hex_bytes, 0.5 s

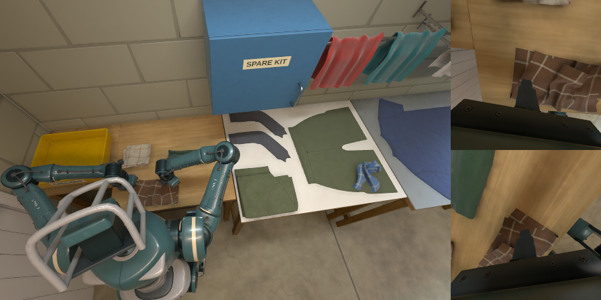R -254 1019 364, -1 100 0, 76 1 -65, 0. L -462 1018 343, -1 100 0, 100 1 2, 0. Base. Camera 1080, 2 87 49, 100 -2 0

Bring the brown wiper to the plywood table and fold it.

7AB6C09D6800800800FFF8DA8AF9D2800800800FEF800800800
